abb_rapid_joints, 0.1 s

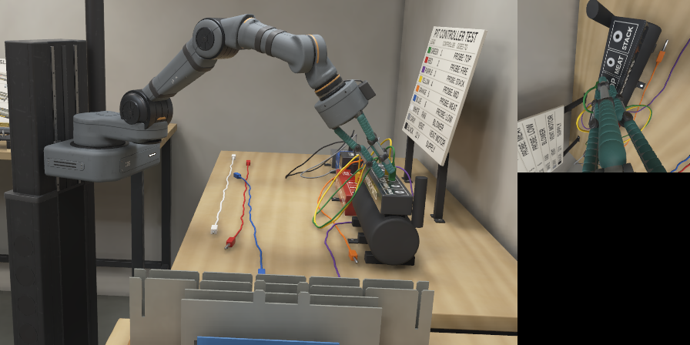R joints 9 5 43 61 11 53 -25, 831 -84 1039, 59 17 -79, -17 -93 -33, 16. Torso joints 728. Base. Camera 1033 -1457 1347, -33 92 -23, 94 34 3
MoveAbsJ [8.9,5.2,42.7,60.7,11.2,53.4,-24.6], vmax, fine, tool0;
g_MoveTo 16.5;
Set_torso [728.0];
Set_base [0.0,0.0,0.0];

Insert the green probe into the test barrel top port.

g_MoveTo 27.7;
